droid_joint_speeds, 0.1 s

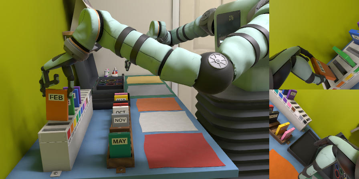R joints 44 67 -37 138 80 -108 104, 415 -215 179, 0 0 -100, 100 0 0, 81, tips 13 -10 103, 18 89 104, 3 90 105. L joints 55 37 -19 79 60 -91 51, 659 259 197, 10 0 -99, -99 0 -10, 34, tips 13 -7 104, 13 -69 105, 5 -38 52. Torso joints 280. Base. Camera 480 829 345, -4 -97 -25, -100 5 -3

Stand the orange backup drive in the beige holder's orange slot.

[0.00, 0.00, 0.00, 0.00, 0.00, 0.00, 0.00, 0.00, 0.000, 0.000, 0.000, 0.000, 0.000, 0.000, 0.000, 0.000, 0.000, -0.03, -0.01, -0.01, -0.02, -0.04, 0.06, -0.02, 0.76, 0.000, 0.000, 0.000, 0.000, 0.000, 0.000, 0.000, 0.000, 0.000, 0.000, 0.000, 0.000, 0.00]
